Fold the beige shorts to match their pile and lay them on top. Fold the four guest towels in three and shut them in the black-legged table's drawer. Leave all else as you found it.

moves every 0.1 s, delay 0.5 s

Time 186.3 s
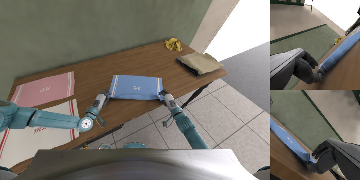C555 R546636331481570568481429568026t516526624i521567625m504567625e585608215 L453636330517571569482571432026t515474624i521432625m504432625e385572273 E500555

R516467512500503500500 L484467512500497500500
R515467512500503500500e525492515 L484467512500497500500
R516467512500503500500e526491517 L484467512500497500500
R516467512500503500500e523491517 L484467512500497500500
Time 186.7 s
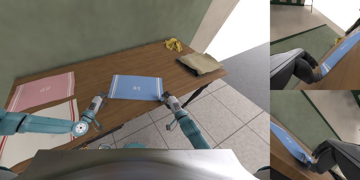C555 R551631328483571569482429568026t516526624i521567625m504567625e589606212 L449631327516571569483571431026t515474624i521432625m504432625e380568269 E500555

R515469511500503500500e519492516 L485469511500497500500
R509480507e511495510 L491480507
L497493502
hold
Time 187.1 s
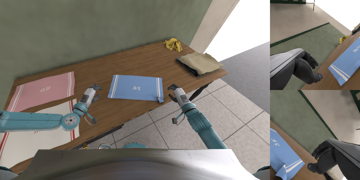C555 R557617333485571569485429569026t516526624i521567625m504567625e599603219 L442617332513571569486571431026t515474624i521432625m504432625e374558263 E500555

R500500500 L500500500
hold
L501500500
L506498501501502498500
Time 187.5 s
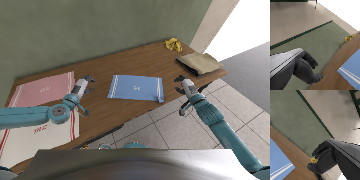C555 R562607337488571569487430570026t516526624i521567625m504567625e605600223 L437607336511571569488570430026t515474624i521432625m504432625e371553259 E500555

L515496501502506497500
L525493500502511495500
L535490499502515493500
L545487496503519491500
L552485492503523491500e507508511
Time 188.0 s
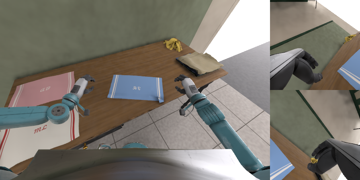C555 R562607337488571569487429570026t516526624i521567625m504567625e604600223 L438607336512571570488570430026t515474624i521432625m504432625e371553260 E500555

L557484486502526491500e508511511
L560484480501529492500e510513512
L561486474500531494500e511515513
L558489469499532497500e513516513
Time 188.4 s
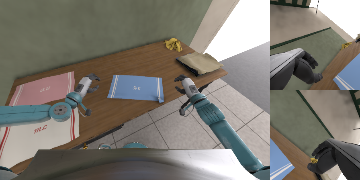C555 R562607337488571569487429570026t516526624i521567625m504567625e604600223 L450603336529567568482574435026t515474624i521432625m504432625e373555263 E500555

L553494466499531500500e515518513
L547499466498529504500e516520513
L539506470498526509500e518522512
L531511478498521513500e519523510
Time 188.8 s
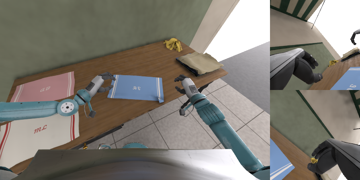C555 R562607337488571569487430570026t516526624i521567625m504567625e604600223 L476596329561560552468579447026t515474624i521432625m504432625e377560269 E500555

L524516488498514516500e521524509
L519519499499507518500
L513521512500500520500e526526507
L507520524500493521500e528526505
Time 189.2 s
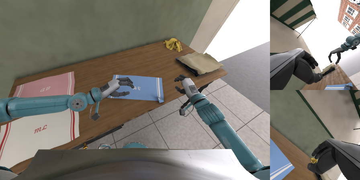C555 R562607337488571569487430570026t516526624i521567625m504567625e604600223 L498594314575563521447576463026t515474624i521432625m504432625e383568274 E500555

L500517532500487520500e529526503
L493515538498480518500e529526500
L486512541497475516500e529525498
L479510540495471514500e528523496
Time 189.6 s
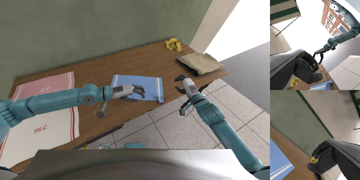C555 R562607337488571569487430570026t516526624i521567625m504567625e604600223 L507602310560579507425560473026t515474624i521432625m504432625e393578278 E500555

L474509537494469512500e527521495
L470508531493468510500e526519494
L467508525492468508500e524517493
L467508518492469506500e522515492
